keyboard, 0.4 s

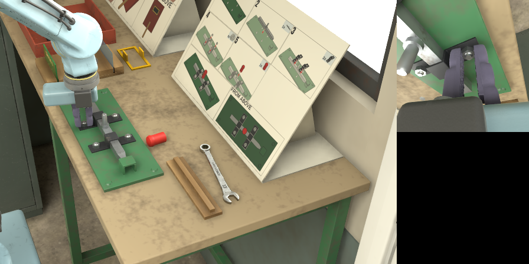R -217 721 1003, 1 100 1, -98 1 -18, 12. Camera 1667, 1 60 80, 100 -2 0

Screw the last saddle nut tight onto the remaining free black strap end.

> d1 s1 e13 x12
